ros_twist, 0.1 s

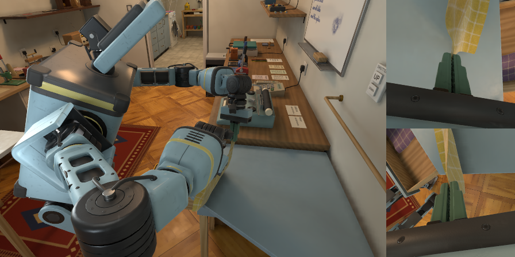R 415 -208 946, 8 39 -92, 74 -64 -21, 2. L 551 -47 945, -11 -27 -96, -75 66 -9, 2. Base. Camera 312 -733 1459, 10 83 -55, 99 -14 -4

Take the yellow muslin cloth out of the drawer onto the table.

right_twist: {linear: {x: 0.009, y: -0.009, z: -0.014}, angular: {x: -0.02, y: -0.03, z: 0.00}}
right_gripper: {position: 0.000}
left_twist: {linear: {x: 0.008, y: -0.008, z: -0.009}, angular: {x: -0.04, y: -0.02, z: -0.01}}
left_gripper: {position: 0.000}
cmd_vel: {linear: {x: 0.000, y: 0.000}, angular: {z: 0.00}}
